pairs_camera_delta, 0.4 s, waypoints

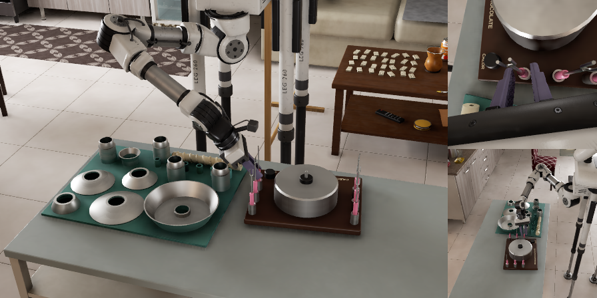R 90 61 1686, 61 66 44, 5 52 -85, 24. Base. Camera 1024, -4 -85 -53

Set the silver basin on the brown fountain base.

position x=-5 y=-5 z=-4 rotation rx=+0.0 ry=-0.2 rz=+0.3 grip=+1 | base forward=+0 left=+0 turn_left=+0.0
